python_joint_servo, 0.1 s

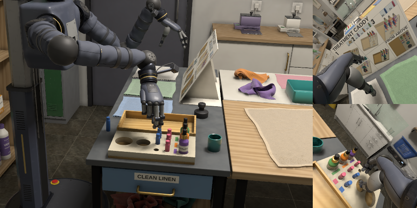R joints 98 61 -110 105 53 -95 115, 532 -417 105, 0 -8 -100, 36 -93 8, 30, tips 15 24 124, 24 69 125, 6 70 125, -10 40 66, -21 39 60. L joints 40 28 -2 116 32 -115 15, 531 302 200, 0 0 -100, -100 0 0, 96, tips 15 12 123, 21 -106 124, 4 -106 125, -12 -107 122, -28 -104 102. Torso joints 703. Base. Camera 656 -1675 689, -9 92 -38, 99 11 4
right.servo_j([1.718, 1.056, -1.923, 1.835, 0.932, -1.664, 2.007])
right.gripper.move(0.030)
right.move_thumb(0.015, 0.024, 0.124)
right.move_index(0.024, 0.069, 0.125)
right.move_middle(0.006, 0.070, 0.125)
right.move_ring(-0.010, 0.040, 0.066)
right.move_little(-0.021, 0.039, 0.060)
left.servo_j([0.697, 0.496, -0.029, 2.031, 0.555, -2.009, 0.262])
left.gripper.move(0.096)
left.move_thumb(0.015, 0.012, 0.123)
left.move_index(0.021, -0.106, 0.124)
left.move_middle(0.004, -0.106, 0.125)
left.move_ring(-0.012, -0.107, 0.122)
left.move_little(-0.028, -0.104, 0.102)
torso.move(0.703)
base.move(0.000, 0.000, 0.000)

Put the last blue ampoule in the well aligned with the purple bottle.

right.servo_j([1.713, 1.079, -1.908, 1.942, 0.944, -1.737, 2.093])
right.gripper.move(0.031)
right.move_index(0.024, 0.070, 0.125)
right.move_little(-0.021, 0.039, 0.059)
left.servo_j([0.697, 0.496, -0.029, 2.030, 0.554, -2.008, 0.262])
base.move(0.000, 0.000, -0.001)
